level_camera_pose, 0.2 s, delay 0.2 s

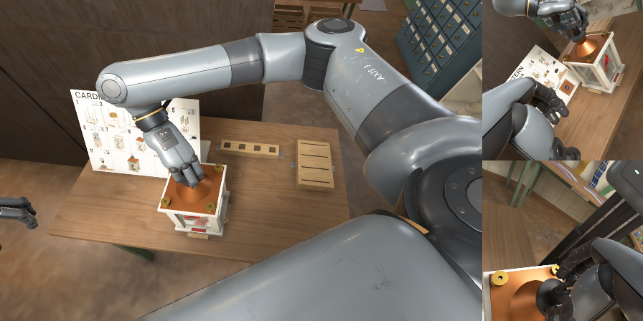R -126 467 271, 1 100 -1, 61 -1 -79, 41, tips 17 18 124, 26 75 125, 6 75 125, -13 40 67. L -433 428 110, 0 100 -1, -60 -1 -80, 45, tips 17 -16 123, 26 -77 125, 6 -77 125, -13 -40 66. Base. Head -23 57. Camera 1595, 0 84 54, 100 0 0
R469617318501600499561499421041t500500500i500500500m500500500r500500500 L392607278500600499440499420045t500500500i500500500m500500500r500500500 B500500500 E500500

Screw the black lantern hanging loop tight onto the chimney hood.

R469617318501600499561499421034t500505500i500495500m500495500 Li501500500
